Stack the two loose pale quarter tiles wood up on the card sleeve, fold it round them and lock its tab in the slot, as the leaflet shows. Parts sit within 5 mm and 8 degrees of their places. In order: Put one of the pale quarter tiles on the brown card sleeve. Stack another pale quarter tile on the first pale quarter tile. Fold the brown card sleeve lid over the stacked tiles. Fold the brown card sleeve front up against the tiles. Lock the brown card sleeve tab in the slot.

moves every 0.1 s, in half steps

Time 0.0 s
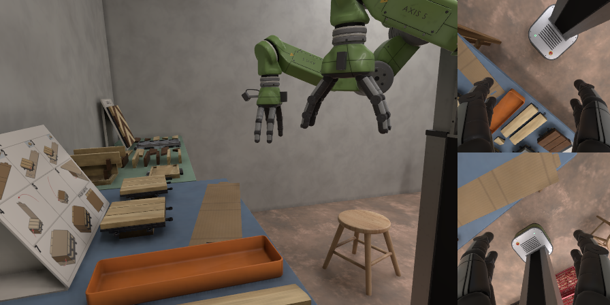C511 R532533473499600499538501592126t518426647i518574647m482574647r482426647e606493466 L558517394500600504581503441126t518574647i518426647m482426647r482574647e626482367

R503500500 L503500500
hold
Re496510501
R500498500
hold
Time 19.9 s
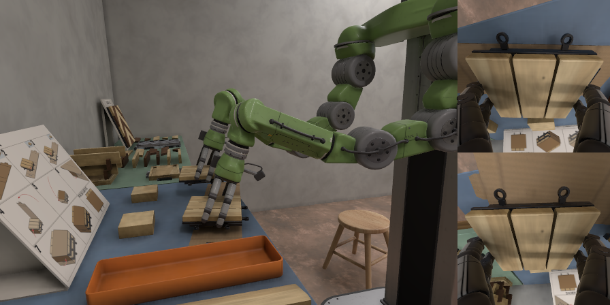C511 R476564486462592497508500400126t518422643i518578643m482577645r482424645e564545505 L489572425462593501497500400126t518577644i518422643m482423645r482576645e587535423

R504496501 L506504500
L504512501
L503516500t500487504i500520507r500467507
L503514500
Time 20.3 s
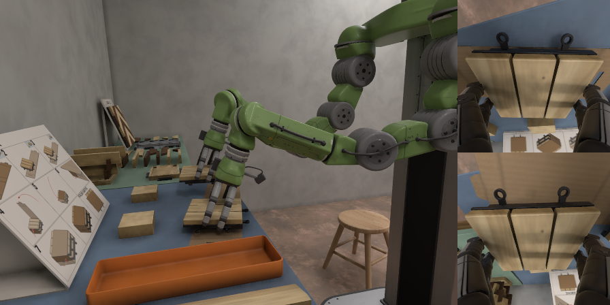C511 R476564486462592497508500400126t518422643i518578643m482577645r482424645e564546505 L489575425463593501497500400126t518577644i518422643m482423645r482576645e588536424

L503510500
L501508501t500491504i500515506m500523507r500475507
L503504500t500497501i500505502m500507503r500492503
R503496500 L503500500t500501500i500500499m500499500r500501500
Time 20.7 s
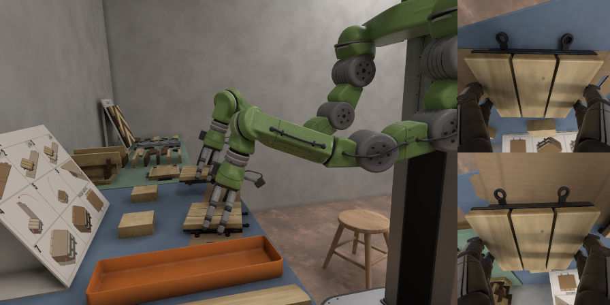C511 R476564486462592497508500400126t518422643i518578643m482577645r482424645e564545505 L489577425463593501497500400126t518578643i518421642m482423645r482577645e588537423

L503500500t500501499i500499499m500499499r500501499
Lt500502499i500499499m500499499r500502499
Lt500502498i500498499m500499498r500502498
Ri500479507 Lt500507495i500494496m500494496r500506495
Lt500512492i500485491m500488492r500512491
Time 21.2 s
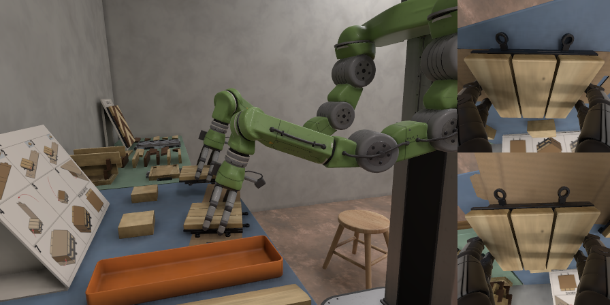C511 R476564486462592497508500400126t518422643i518578643m482577645r482424645e564545505 L489577426463593501497500400126t518582641i518417640m482420642r482580642e588537424

Lt500516489i500481489m500483489r500518489
Lt500512491m500485491r500515491
hold
Li500500499
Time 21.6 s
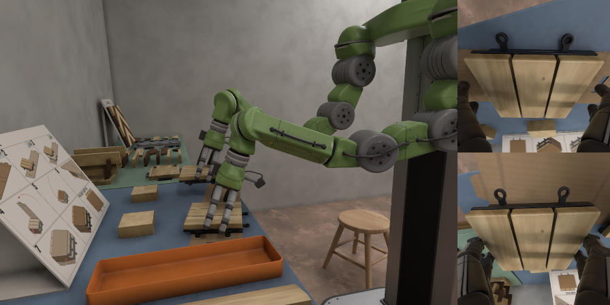C511 R476564486462592497508500400126t518422643i518578643m482577645r482424645e564545505 L489577425462593501497500400126t518597630i518399629m482402631r482598632e588537424

Li500502501
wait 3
Ri500480507m500466508r500536508 L503496500
L503486500
L501474499
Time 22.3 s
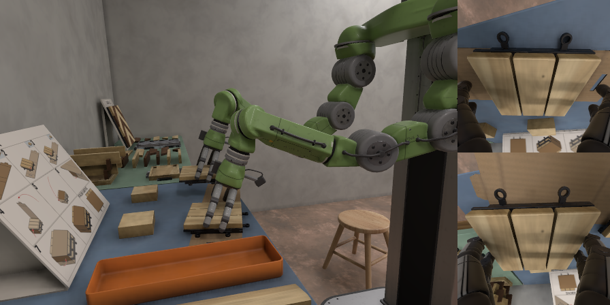C511 R476564486462592497508500400126t518423644i518579643m482577645r482424645e564545505 L489576425462593501497500400126t518598629i518401631m482401631r482598631e588537424

L501460490
L498452476497500500500
L492458448494502503500
R503496497 L488472421492500503500
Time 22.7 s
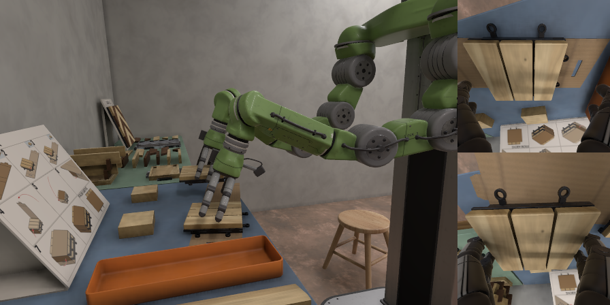C511 R476564486462592497508500400126t518423644i518579643m482577645r482424646e564545505 L488567417461592499496497400126t518598629i518401631m482401631r482598631e586533421

R504496487 L486476405490500504500
R507498476 L486476403490500504500
R514498455500504500500 L486476403490500504500
R518496433500506500500 L486476403489500506500
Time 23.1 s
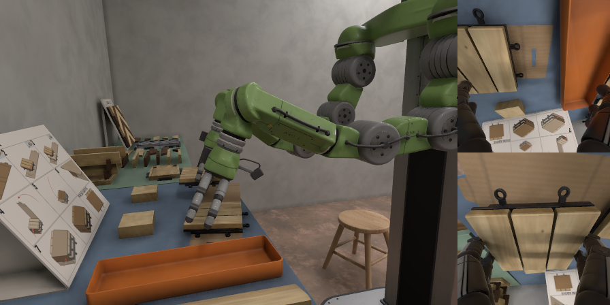C511 R477564480462592497507500400126t518423644i518579643m482577645r482424646e565545503 L484563398459591493496491400126t518598629i518401631m482401631r482598631e583530414

R520496416500506500500 L486476403489500506500
R522496406500506500500 L488476404489500506500
R522496404500508500500 L486474403489500506500e483474461
R523498405500508500500 L486476405489500506500e484470462
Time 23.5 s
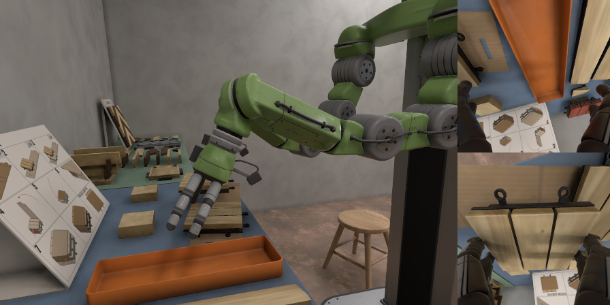C511 R482564458462593500501500400126t518423644i518579643m482577645r482424646e565542493 L480557374455588486496482402126t518598629i518401631m482401631r482598631e579526406

R523498408499506501500 L488478412489500506500
R523500411 L491480424490498504500
R520500419499502501500 L494484446493498504500
R520500428 L497488469494500503500
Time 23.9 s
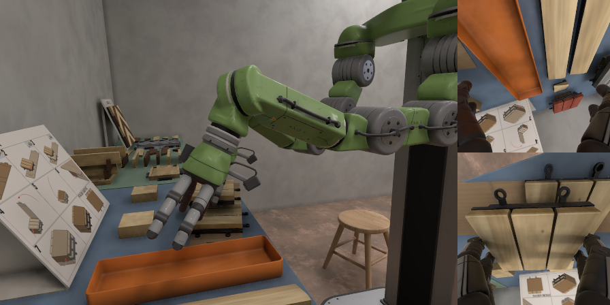C511 R486565439462592501497500400126t518423644i518579643m482577645r482424646e566538482 L477554359453586481497477403126t518598629i518401631m482401631r482598631e576521399

R520500433 L498492487
R519502440499500499500 L501496499
R515502456
R510500473499500501500
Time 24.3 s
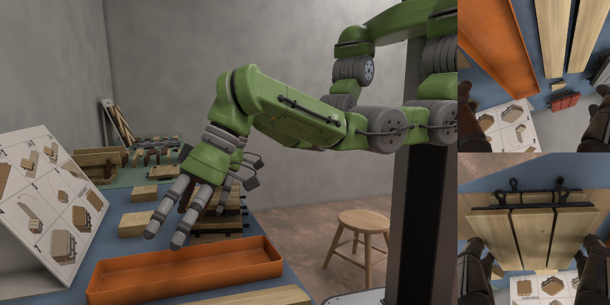C511 R489566427462593502497500400126t518423644i518579643m482577645r482424646e567534475 L477554357453586480497476403126t518598629i518401631m482401631r482598631e576520398

R507498487
Rt500513505i500480507m500465508r500537508
hold
hold
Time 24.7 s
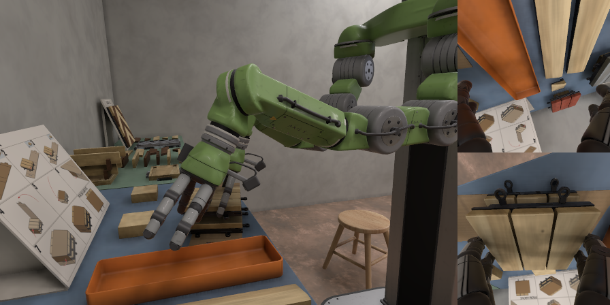C511 R489566425462592501497500400126t518423644i518579643m482577645r482424646e567534474 L477554357453586480497476403126t518598629i518401631m482401631r482598631e576520398

hold
hold
R501496504 L501498504
R500496506
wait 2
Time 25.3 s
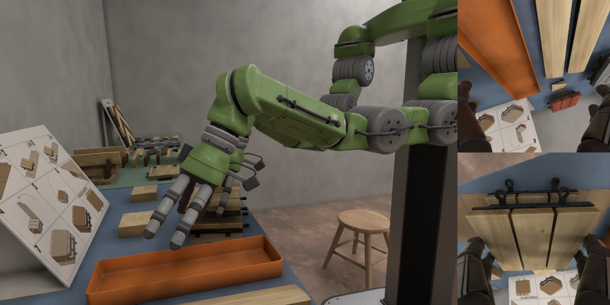C511 R489566426462592501497500400126t518423644i518579643m482577645r482424646e567534474 L477554358453586480497476403126t518598629i518401631m482401631r482598631e576520398

hold
R504504501
R506512503
R506516503
R504514501500502500500i500481506m500464507
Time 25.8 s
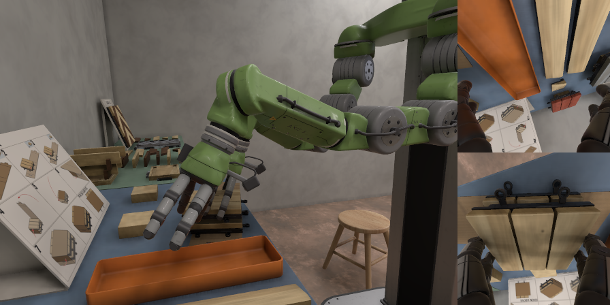C511 R489568426462592501497500400126t518423644i518579643m482577645r482424646e567535475 L477554358453586480497476403126t518598629i518401631m482401631r482598631e576520398

R503512503
R503508503t500509503i500486505m500473507r500528507
R503504503t500503501i500496502m500491503r500509503
Rt500499500i500501500m500501500r500499500
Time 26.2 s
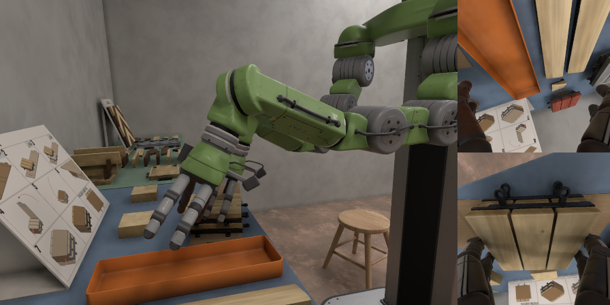C511 R490571426462593501496500400126t518422643i518579643m482577645r482424645e568536475 L477554358453586480497476403126t518598629i518401631m482401631r482598631e576520398

R503500503t500499499m500501499r500499499
Rt500499499i500501499m500502499r500499499
Rt500498499i500501499m500502499r500499499
Rt500494496i500505496m500506496r500493496
Rt500490493i500513491m500510493r500487491
Rr500489493
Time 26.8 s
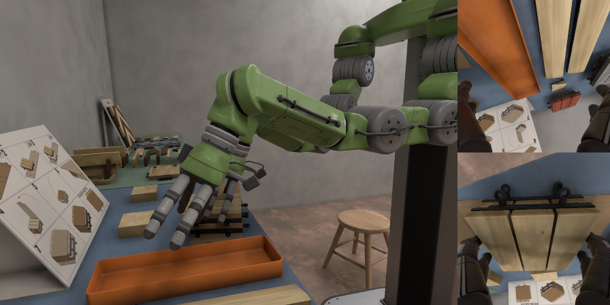C511 R490571426462593501496500400126t518415639i518586638m482584640r482416641e568536475 L477554358453586480497476403126t518598629i518401631m482401631r482598631e576520398

Rt500495497i500507496r500494495
Ri500500501
Ri500497502
hold
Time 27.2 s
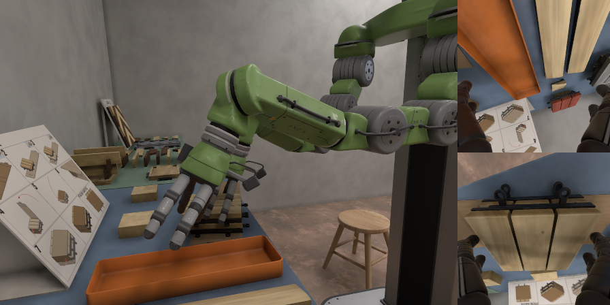C511 R490571426462593502496500400126t518409636i518592635m482590636r482410636e568536475 L477554358453586480497476403126t518598629i518401631m482401631r482598631e576520398

hold
hold
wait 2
R500488503
R501474504
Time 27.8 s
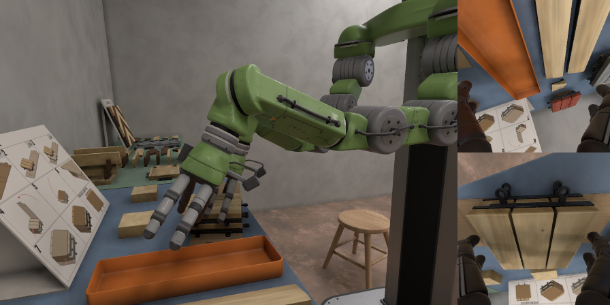C511 R489569426462592501496500400126t518410636i518590636m482590636r482410636e568536475 L477554358453586480497476403126t518598629i518401631m482401631r482598631e576520398

R500460511
R497452525501500501500 L501498504t500498502i500502501m500502501r500499501
R491462552506500503500 L497502511i500504503m500502502r500496503
R485476578511500503500 L490510518497500500500t500494505i500510507m500509506r500489507
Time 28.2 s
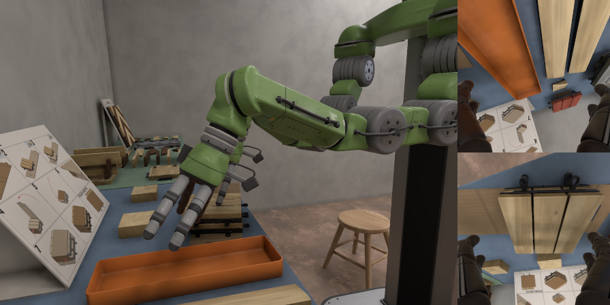C511 R488561434461592504497503400126t518410636i518590636m482590636r482410636e567535476 L476555359453586480497475403126t518596631i518404633m482402632r482596633e576521399

R481482594511500503500 L479520536496500501500t500500501i500502502m500501501r500499501
R480482598513500504500 L469530548494500500500t500496503i500508505m500508505r500493504
R480484601513500504500 L465538553492500500500t500502498i500496496m500497497r500505496
R478486599514500503500t500502502i500498502m500498502r500502502 L468540553493500501500t500501499
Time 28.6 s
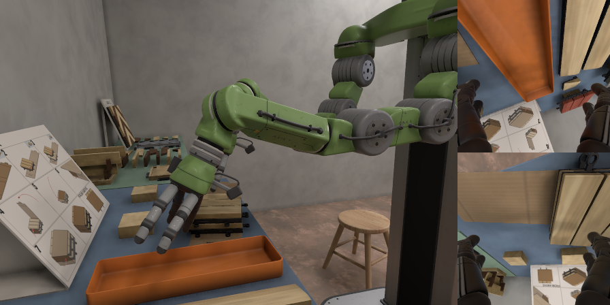C511 R483558455458590511497511401126t518410636i518590636m482590636r482410636e566538485 L469562369453585476497471404126t518594632i518408635m482407635r482592635e573522404

R476492596514500503500t500502501i500497502m500495502r500503502 L478540540496500501500
R474500595516500504500t500508504i500488506m500487506r500512506 L488538524496500501500i500497498
R471512589516500504500t500501501i500499501m500500501r500501501 L496536513
R468520584516500504500i500502499m500503499 L500528506
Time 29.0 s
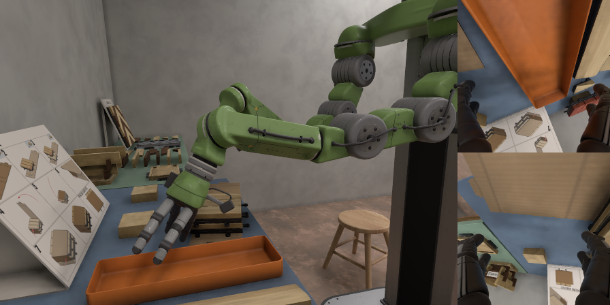C511 R477559475456587521497522402126t518414639i518584640m482584640r482416640e565541492 L466570373452584474497469405126t518596631i518405633m482404633r482595633e571525407

R467524577516500504500 L503520500
R470528568513500504500 L503516500
R479532550509500503500m500501499
R488536533507500501500
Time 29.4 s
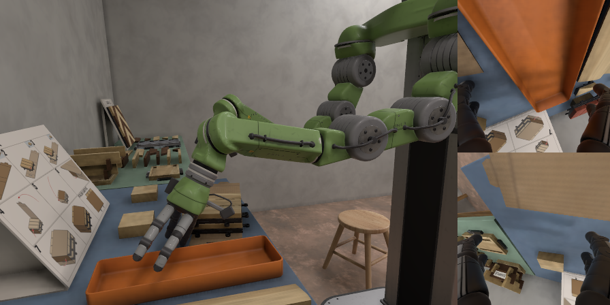C511 R471566488454585528497530405126t518412638i518588638m482588638r482412638e565544498 L466573373452584474497469405126t518596631i518405633m482404633r482595633e571526407

R495536517
R499530504 Li500498499
R503524500
R503516500
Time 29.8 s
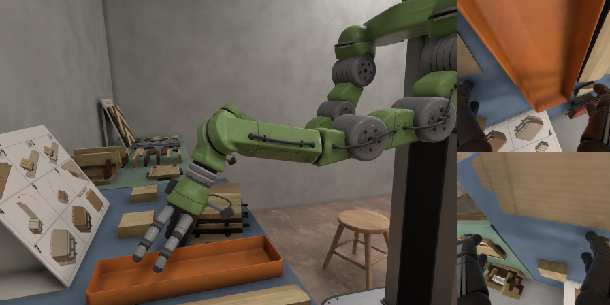C511 R470572490454584529497531405126t518412638i518588638m482588638r482412638e566546499 L466573373452584475497470405126t518596631i518404632m482404633r482595633e571526407

hold
R503506500
hold
hold
R508502500 L507504501
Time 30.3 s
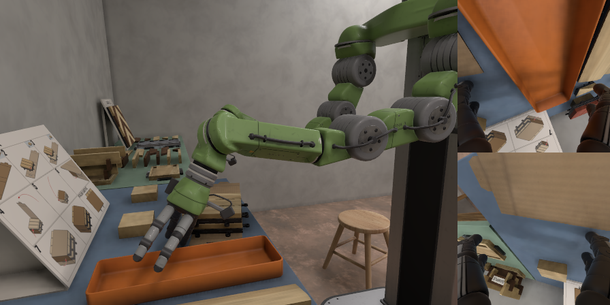C511 R471572490454584528497530405126t518412638i518588638m482588638r482412638e566547499 L466573373452584475497470405126t518596631i518403632m482404633r482595633e571526407

R513502501 L516504501
R513500504503494500500 L527504504499498499500
R511500508503488500500 L533502507499494499500
R509500514503482500500 L535502510497492500500
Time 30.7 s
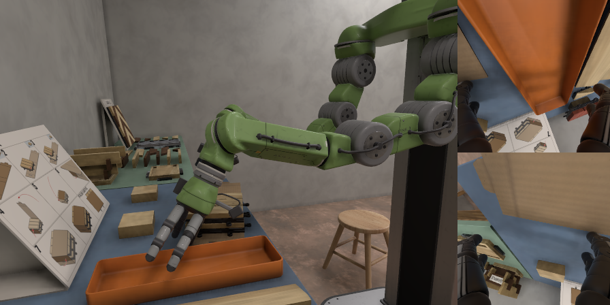C511 R473572490452584526502530405126t518412638i518589637m482588638r482412638e569548500 L471573373453584473501470405126t518596631i518403632m482404633r482595633e575529408

R507500518501478501500i500499501 L537502511497494500500i500501500
R507500518501478501500 L538502509499494499500
R504500516503482500500i500498502 L537504508499492499500
R503500511501488499500 L535504510497492500500
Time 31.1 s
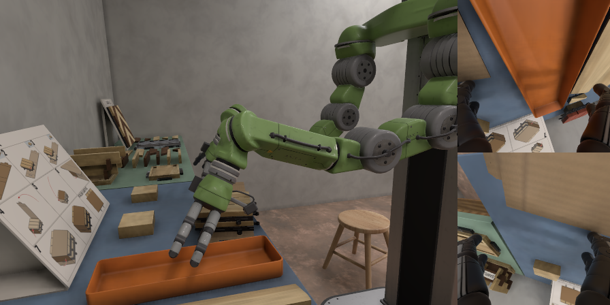C511 R473572493449584519515531406126t518412638i518590637m482588638r482412638e572551504 L478573375454584471505470405126t518596631i518405633m482404633r482595633e581534410

R503502506500492500500i500497502 L535504510499492499500
Ri500496502 L538504509497492497500
R501500501503498500500 L537504511497494497500i500497499
L537504511499494499500i500497498
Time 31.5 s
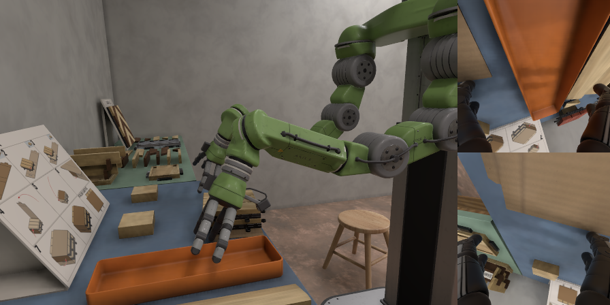C511 R473572494449584517518530406126t518412638i518589638m482588638r482412638e572552505 L486573377456584468512470405126t518596631i518404633m482404633r482595633e587537412

L537504511499492499500i500497498
Ri500497502 L537504511499492499500
L534504511499492499500
L530504510497494497500
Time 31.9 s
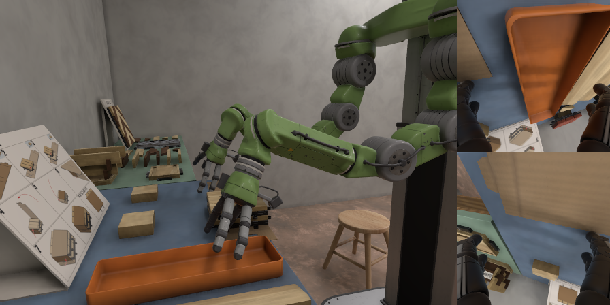C511 R473572494449584517518530407126t518412638i518589638m482588638r482412638e572551505 L493573379458584466517471406126t518596631i518404632m482404633r482595633e592541414

L521502507497496497500
Ri500496501 L513504504
hold
hold
hold
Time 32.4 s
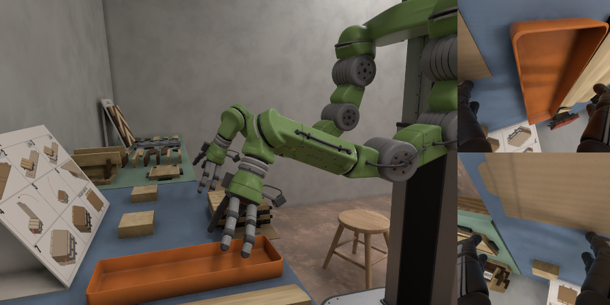C511 R473572494449584517518530407126t518412638i518587638m482588638r482412638e572551505 L495573379459584465519470407126t518596631i518404632m482404633r482595633e594541415

L508492497
L518482490496502499500
L538476478493502499500i500498499
Ri500498502 L559478471492502500500i500499500
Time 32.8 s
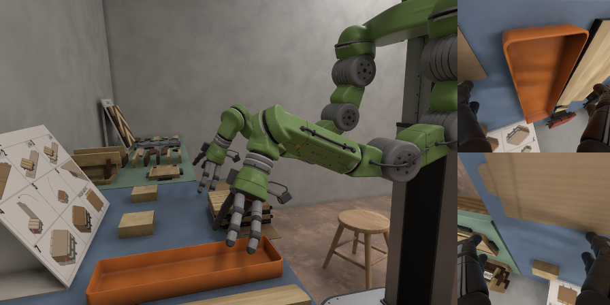C511 R473572494449584517519530407126t518412638i518588637m482588638r482412638e572551505 L499570377460584463518468407126t518596631i518403632m482404633r482595633e597542415

Re499502499 L562488471490502499500i500501500e550508501
L553500477491502497500
Ri500498502 L532512484
L513520496
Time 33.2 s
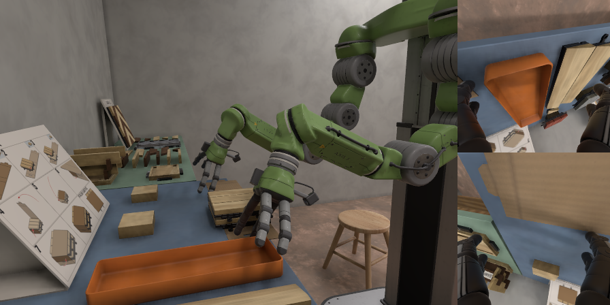C511 R473572494449584517518530406126t518412638i518588638m482588638r482412638e572552505 L510570371459582459517463409126t518596631i518405633m482404633r482595633e606544415

L503514506
L500504511i500498499
L497506520
Ri500498501 L496504527i500496498
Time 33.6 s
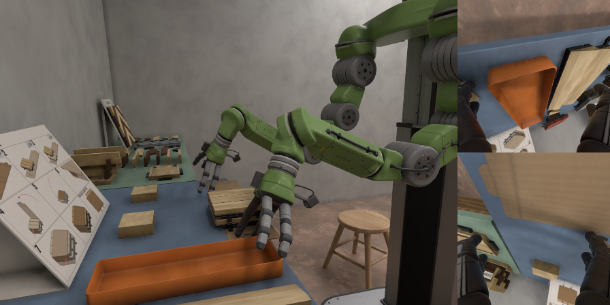C511 R473572494449584517518530407126t518412638i518588639m482588638r482412638e572552505 L510571373459582460517463408126t518596631i518405633m482404633r482595633e606544416

L495504531
L495506534
Ri500499500 L495506534i500494496
L498506531
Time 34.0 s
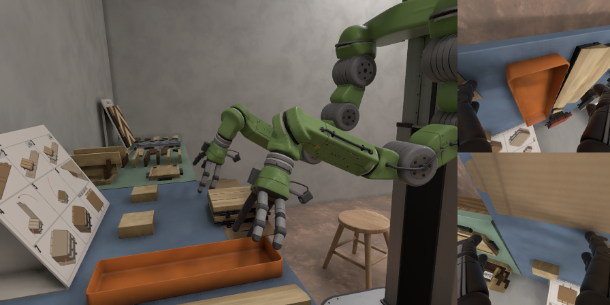C511 R474572494449584517519530407126t518412638i518587639m482588638r482412638e572552505 L509571379459582460517464408126t518596631i518407635m482404633r482595633e606544417

L497506525i500493495
L497506520i500493495
Li500493495
Li500493495
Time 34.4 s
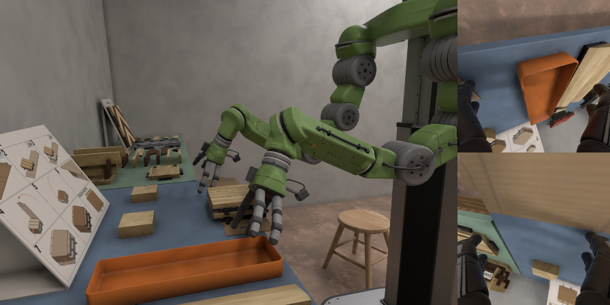C511 R473572494449584517518530407126t518412638i518588638m482588638r482412638e572552505 L508571383459582460517464408126t518596631i518405634m482404633r482595633e606545418

Li500494495
hold
R500500503 L501502504i500495495
R500492508i500499500 L504494501500498500500
R502482518500502500500 L510482498503494503500i500495495
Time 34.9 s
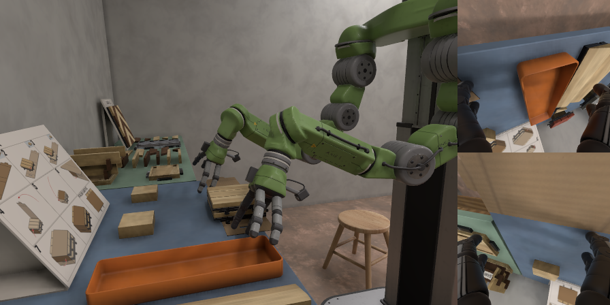C511 R473572494449584517519530407126t518412638i518588638m482588638r482412638e572552505 L508571383460582460517464408126t518596631i518403632m482404633r482595633e606544418

R513474535493508501500i500501500 L518464498509486508500i500497497
R529478551487518502500 L525454500516482510500i500499499
R543494550483524503500 L530466510520478511500i500499500
R549506548480528503500 L527484521520476511500
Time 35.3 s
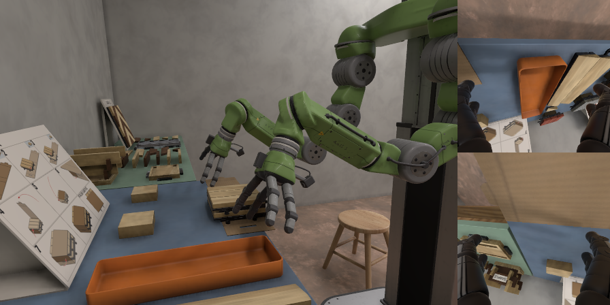C511 R479568504450585516507522403126t518412638i518588638m482588638r482412638e575554509 L513563383459584464531475408126t518596631i518404632m482404633r482595633e608543418

R551516545477530500500 L527496529521474510500
R551518542477530500500 L524498532521474510500i500501500
R553518538480530500500 L524500535521474510500
R554518536480530500500 L526500536523476511500
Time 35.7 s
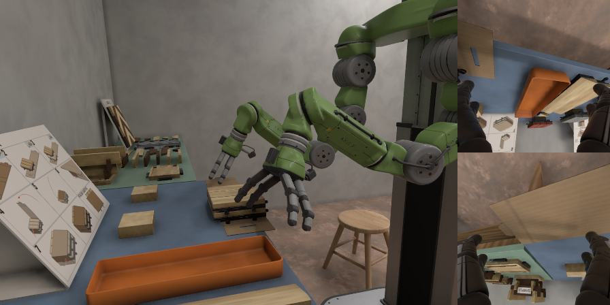C511 R490572513452587512485506401126t518412638i518588638m482588638r482412638e585559515 L518563390459586469550493414126t518596631i518404632m482404633r482595633e612545419

R554518536477528500500 L527502538523476511500
R554518533477528500500 L526506536521474510500
R553518532477530500500 L524510538521474510500
R553518529479530502500 L523514537521474510500
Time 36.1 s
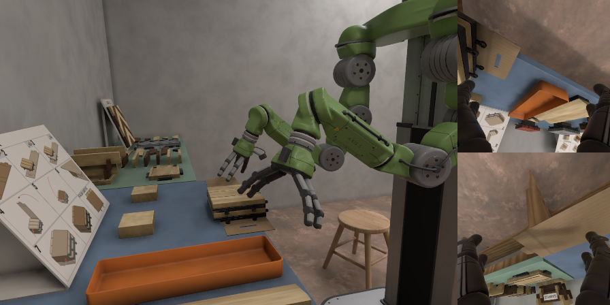C511 R502576520453588508463489408126t518412638i518588638m482588638r482412638e596563518 L524564399457587475566511426126t518596631i518405633m482404633r482595633e618548421

R551518528480528500500 L524518535521474507500
R553518526479528499500 L524518535523474505500
R553516523477530500500 L524520535523474505500
R551516522479530502500 L523518537521474507500
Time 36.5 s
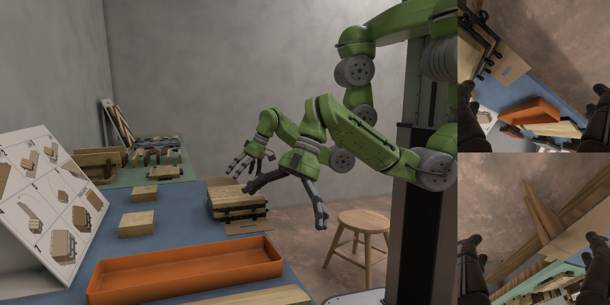C511 R512580525454589504447476419126t518412638i518588638m482588638r482412638e607565520 L528568406457588480577524441126t518596631i518405633m482404633r482595633e623551422

R550516521479530502500 L522518538521474507500
R550516518477528500500 L520518539521474507500
R547518515479528499500 L519518541521474507500
R543520511479528499500 L519518541521474507500
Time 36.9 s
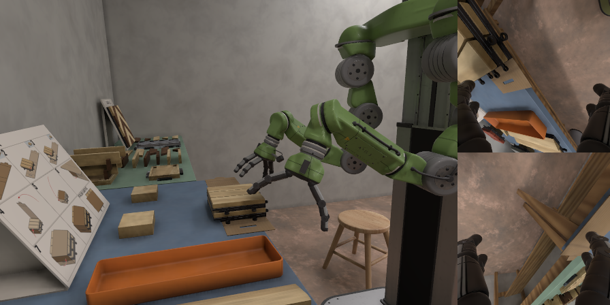C511 R522583529453588499431463438126t518412638i518588638m482588638r482412638e619566519 L533572415456589485585537463126t518596631i518405633m482404633r482595633e629554423

R531530502477528500500 L516516541521476507500
R521540493477528497500 L513514538520478505500
R513544487476528496500 L510514527514484503500
R506542486477524497500 L507516515509492503500
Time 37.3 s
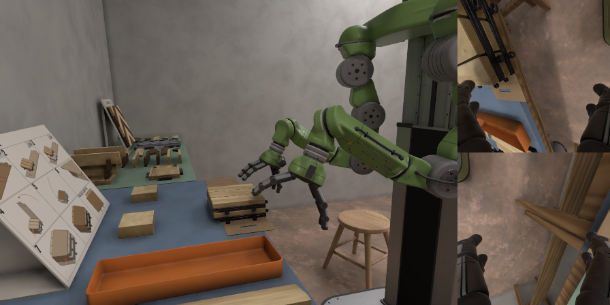C511 R528592528454588493418454465126t518412638i518588638m482588638r482412638e626567517 L536576424454588491589544486126t518596631i518405633m482404633r482595633e633556423

R489528486484516499500 L504518507504496501500
R473510488493510499500 L503516503
R470488490496504499500 L501510501
R476466493
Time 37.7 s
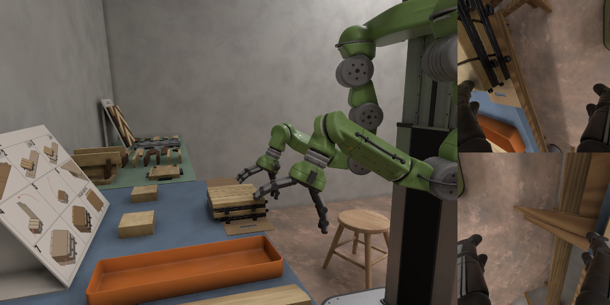C511 R524595525454588490415453476126t518412638i518588638m482588638r482412638e623567518 L536579425454588491588545489126t518596631i518404633m482404633r482595633e634557423

R487448496501498504500
R494436497506492508500
R493428496509486514500 Li500499500
R490420493512480520500 Li500499499
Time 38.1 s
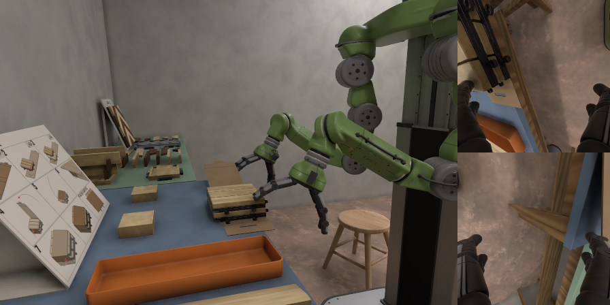C511 R522584525451587490418450472126t518412638i518588638m482588638r482412638e618567519 L536579425453588492588546489126t518596631i518404632m482404633r482595633e635558423

R489422489514476522500i500500499
R489428486514474522500
R487430479514474522500i500501499
R488430472516476521500
